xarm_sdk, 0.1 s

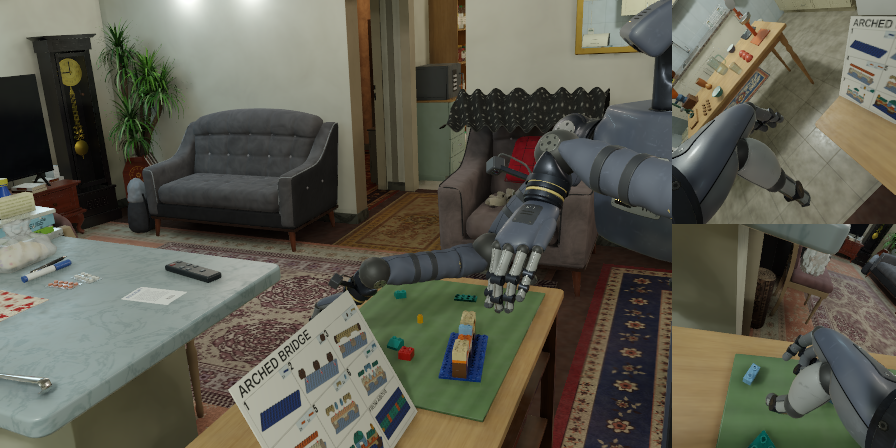R 669 -408 82, 31 9 -95, 38 -93 4, 34, tips 15 13 124, 15 81 125, 6 44 74, -10 40 66, -21 39 60. L 532 161 396, 0 0 -100, -91 -42 0, 96, tips 15 12 123, 21 -106 124, 4 -106 125, -13 -107 122, -28 -104 102. Base. Camera 1082 935 792, -31 -90 -29, -94 35 -6
right.set_servo_cartesian([668.8, -408.1, 82.1, 177.8, -18.7, 22.9])
right.set_gripper_position(301)
right.move_thumb(14.8, 13.3, 124.3)
right.move_index(14.6, 80.7, 125.3)
right.move_middle(6.3, 43.7, 74.2)
right.move_ring(-9.7, 40.5, 65.8)
right.move_little(-21.1, 39.0, 59.7)
left.set_servo_cartesian([532.5, 161.0, 395.5, -179.9, -0.1, -64.9])
left.set_gripper_position(850)
left.move_thumb(15.1, 12.0, 123.1)
left.move_index(21.1, -105.7, 124.2)
left.move_middle(4.0, -106.2, 125.3)
left.move_ring(-12.5, -106.9, 121.5)
left.move_little(-28.1, -104.4, 102.2)
base.move(0.0, 0.0, 0.0)

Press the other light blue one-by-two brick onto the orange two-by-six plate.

right.set_servo_cartesian([703.0, -404.3, 63.3, 176.6, -23.0, 18.3])
right.move_thumb(14.9, 13.6, 124.3)
right.move_index(14.6, 80.9, 125.3)
right.move_middle(6.3, 43.8, 74.0)
right.move_ring(-9.7, 40.5, 64.9)
right.move_little(-20.9, 38.9, 59.7)
left.set_servo_cartesian([532.0, 161.7, 395.0, -180.0, 0.0, -64.9])
